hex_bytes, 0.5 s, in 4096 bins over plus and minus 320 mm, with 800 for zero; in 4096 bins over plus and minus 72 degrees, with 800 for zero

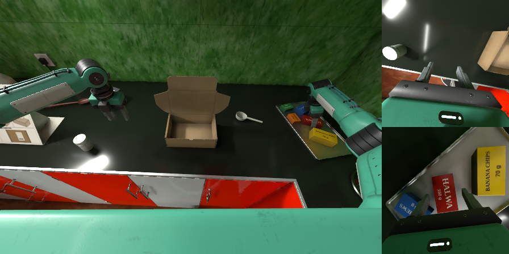R 684 616 536, 38 91 -13, -34 0 -94, 83. L -311 463 413, 0 100 0, 100 0 1, 60. Base. Head 0 52. Camera 652, 0 79 61, 100 0 0

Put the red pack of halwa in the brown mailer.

7FF8028278047FA8024D780080080080080080074D800800800800800
